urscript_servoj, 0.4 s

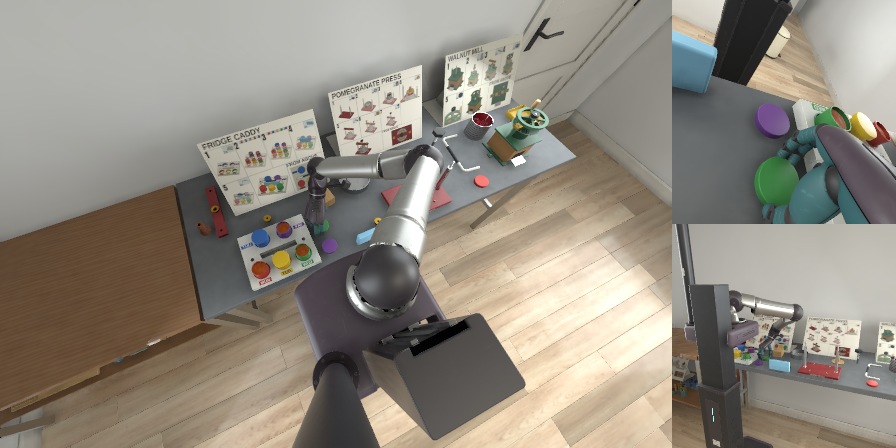R joints 47 102 63 87 -66 77 -117, 406 14 16, 0 -1 -100, -87 50 0, 52, tips 15 14 124, 24 81 126, 6 81 125, -10 40 60, -21 39 55. Torso joints 880. Base. Camera -1 128 904, 39 -17 -90, -40 -92 0
servoj([0.8273, 1.7850, 1.1049, 1.5200, -1.1475, 1.3487, -2.0437])
rq_move(117)
set_thumb([0.015, 0.014, 0.124])
set_index([0.024, 0.081, 0.126])
set_middle([0.006, 0.081, 0.125])
set_ring([-0.010, 0.040, 0.060])
set_little([-0.021, 0.039, 0.055])
set_torso([0.880])
set_base([0.000, 0.000, 0.0000])

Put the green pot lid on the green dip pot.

servoj([0.8594, 1.6819, 1.1766, 1.6705, -1.0834, 1.3761, -1.9439])
rq_move(155)
set_thumb([0.016, 0.038, 0.120])
set_index([0.023, 0.069, 0.124])
set_middle([0.006, 0.070, 0.123])
set_ring([-0.010, 0.041, 0.058])
set_little([-0.021, 0.040, 0.052])
